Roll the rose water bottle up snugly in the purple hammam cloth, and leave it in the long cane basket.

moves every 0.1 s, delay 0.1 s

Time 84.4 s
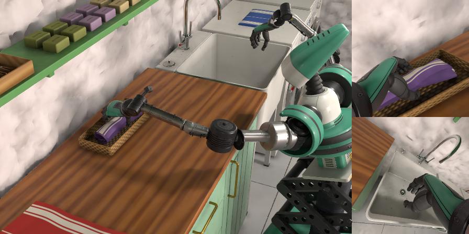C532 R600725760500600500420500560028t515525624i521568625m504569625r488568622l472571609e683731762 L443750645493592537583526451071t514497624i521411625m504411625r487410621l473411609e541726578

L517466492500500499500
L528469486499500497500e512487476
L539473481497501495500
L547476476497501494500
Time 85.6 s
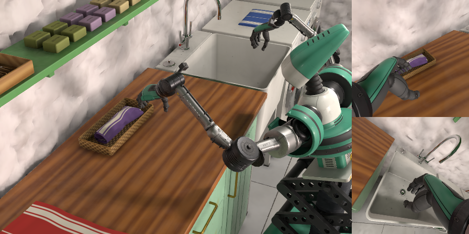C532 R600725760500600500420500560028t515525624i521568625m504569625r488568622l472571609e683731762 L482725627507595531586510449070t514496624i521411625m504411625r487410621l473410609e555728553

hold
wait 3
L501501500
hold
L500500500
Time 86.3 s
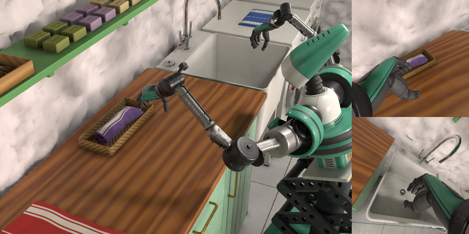C532 R600725760500600500420500560028t515525624i521568625m504569625r488568622l472571609e683731762 L482725627507595531586510449070t514496624i521411625m504411625r487410621l473410609e555728553

hold
hold
hold
hold
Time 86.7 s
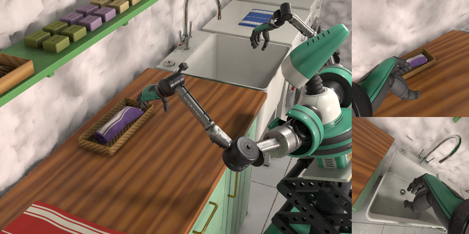C532 R600725760500600500420500560028t515525624i521568625m504569625r488568622l472571609e683731762 L482725627507595531586510449070t514496624i521411625m504411625r487410621l473410609e555728554

hold
hold
hold
hold
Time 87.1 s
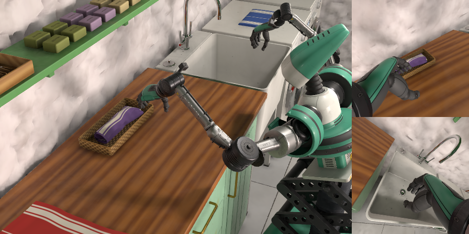C532 R600725760500600500420500560028t515525624i521568625m504569625r488568622l472571609e683731762 L482725627507595531586510449070t514496624i521411625m504411625r487410621l473410609e555728554

done
